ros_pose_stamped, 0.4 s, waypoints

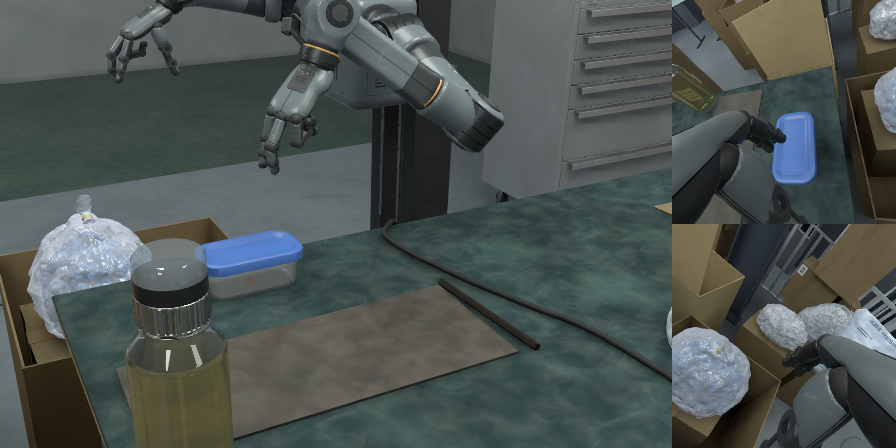R 540 25 253, 0 0 -100, 100 0 0, 96, tips 17 -13 122, 29 106 124, 6 107 125, -13 40 67. L 423 486 215, -13 -24 -96, -85 -46 23, 96, tips 17 13 122, 29 -106 123, 6 -107 125, -13 -40 67. Camera 923 1639 623, -41 -82 -40, -89 45 0
right_pose: {position: {x: 0.5395, y: 0.0245, z: 0.2530}, orientation: {x: 0.707, y: 0.707, z: 0.000, w: 0.000}}
right_gripper: {position: 0.0960}
right_thumb: {thumb_x: 0.0168, thumb_y: -0.0130, thumb_z: 0.1218}
right_index: {index_x: 0.0291, index_y: 0.1059, index_z: 0.1235}
right_middle: {middle_x: 0.0056, middle_y: 0.1070, middle_z: 0.1246}
right_ring: {ring_x: -0.0131, ring_y: 0.0404, ring_z: 0.0668}
left_pose: {position: {x: 0.4230, y: 0.4864, z: 0.2153}, orientation: {x: 0.855, y: -0.499, z: 0.002, w: 0.138}}
left_gripper: {position: 0.0960}
left_thumb: {thumb_x: 0.0168, thumb_y: 0.0129, thumb_z: 0.1219}
left_index: {index_x: 0.0291, index_y: -0.1060, index_z: 0.1235}
left_middle: {middle_x: 0.0056, middle_y: -0.1069, middle_z: 0.1246}
left_ring: {ring_x: -0.0131, ring_y: -0.0403, ring_z: 0.0667}

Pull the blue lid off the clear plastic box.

right_pose: {position: {x: 0.5394, y: 0.0243, z: 0.2533}, orientation: {x: 0.707, y: 0.707, z: 0.000, w: 0.000}}
right_thumb: {thumb_x: 0.0168, thumb_y: -0.0127, thumb_z: 0.1219}
right_ring: {ring_x: -0.0131, ring_y: 0.0404, ring_z: 0.0666}
left_pose: {position: {x: 0.4775, y: 0.4863, z: 0.1612}, orientation: {x: 0.951, y: -0.277, z: -0.012, w: 0.135}}
left_thumb: {thumb_x: 0.0168, thumb_y: 0.0126, thumb_z: 0.1220}
left_ring: {ring_x: -0.0129, ring_y: -0.0406, ring_z: 0.0668}
